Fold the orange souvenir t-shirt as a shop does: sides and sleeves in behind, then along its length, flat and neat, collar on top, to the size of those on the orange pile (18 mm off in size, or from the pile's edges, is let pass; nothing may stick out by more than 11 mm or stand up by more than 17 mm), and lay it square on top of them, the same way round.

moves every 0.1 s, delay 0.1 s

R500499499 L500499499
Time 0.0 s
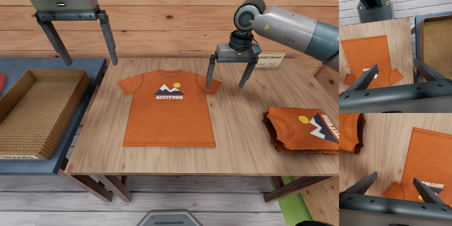C551 R559609375500600500400500498128e626553323 L443569357500600500400500498128e374514309

B502500505
B505499518
B510499535
B515499550
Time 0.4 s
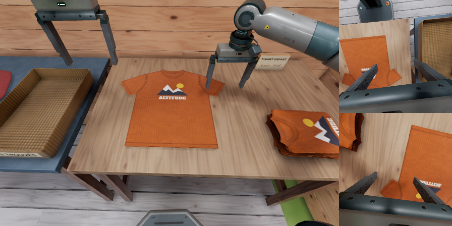C551 R559609375500600500400500498128e625553324 L443569357500600500400500498128e373514310

B519499559
B520498564
B519498564
B517499558
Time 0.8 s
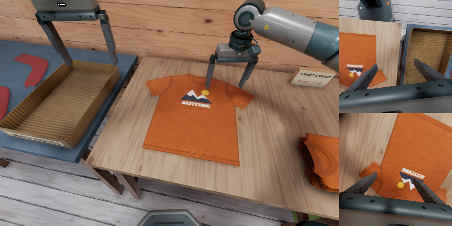C551 R559610375500600499400500498128e626553322 L443570357500600500400500498128e374514309

B514499547
B509499533
B504500516
hold
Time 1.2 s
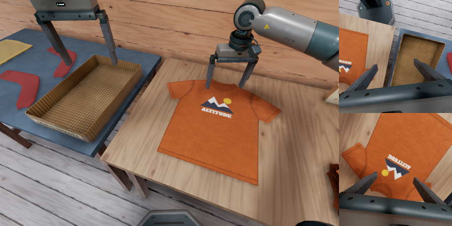C551 R559609374500600499400500498128e626553322 L443569357500600500400500498128e374514308

hold
hold
hold
hold
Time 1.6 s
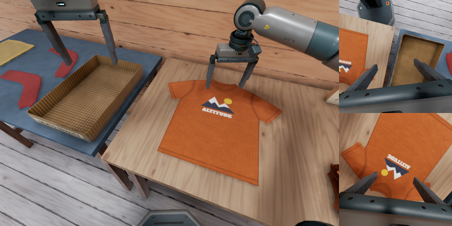C551 R559609375500600500400500498128e626553323 L443569357500600500400500498128e374514309

hold
hold
R500500502500501500497 L506504494500501500497
R499502506500502500500 L513509491500502500492
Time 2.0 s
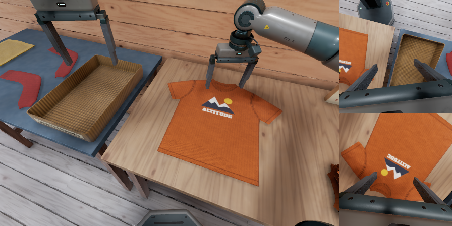C551 R559609375500600500400500498125e626553323 L444570357500600500400500498127e374514309

R498504510500503500495 L519515487500503500500
R497505512500503500489 L521517486500503500494
R497505513500504500500 L524519483500504500500
R497505514501504500494 L526520482500504500494
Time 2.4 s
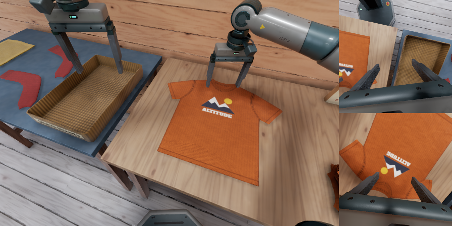C551 R558611379500600499400500502114e623554325 L451576352500600500400500502114e377515312

R497506515501505500500 L529522480500505500500
R496506516501505500493 L531524479500505500493
R496507518500505500500 L533526478500505499500e519506516
R496507518500505500493 L533527477500505499493
